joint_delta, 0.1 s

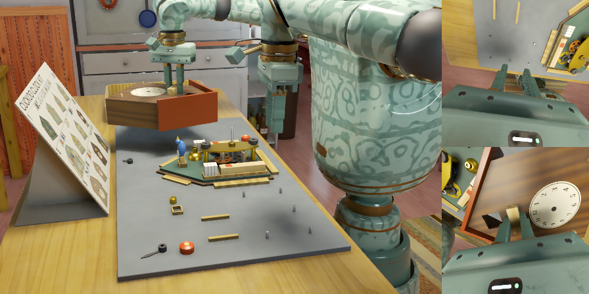R joints 109 40 -94 99 -119 113 -39, 504 -190 168, 0 -1 -100, 87 -48 0, 20. L joints 119 60 -94 132 144 -115 -75, 366 235 198, 1 0 -100, -7 -100 0, 33. Torso joints 296. Base. Camera 641 1027 475, -20 -91 -36, -98 21 -1

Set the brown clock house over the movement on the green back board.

R497487517503493513601481 L500501500501500500500500 B500500500
